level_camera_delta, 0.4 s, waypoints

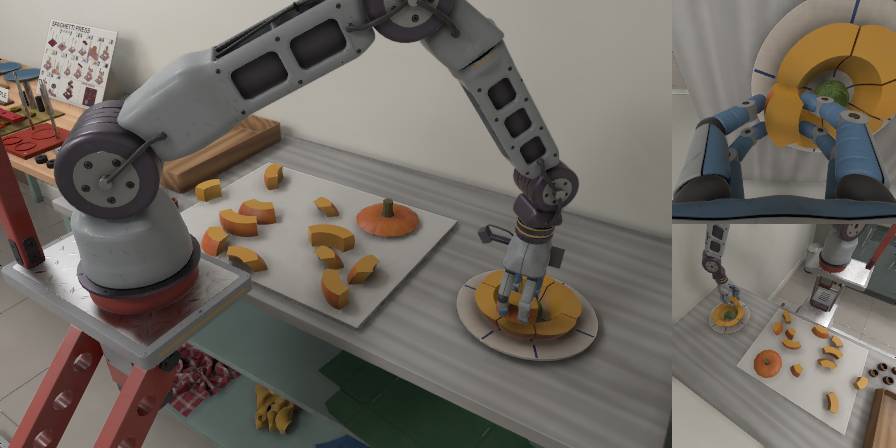R 315 666 773, -1 100 0, 52 1 86, 34, tips 18 -26 146, 18 24 146, -18 25 146, -18 -25 146. Base. Camera 751, -1 54 84, 100 2 0

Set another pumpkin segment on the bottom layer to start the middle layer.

R504500497500500499485t500513496i500481494m500482494r500520494 B500500500
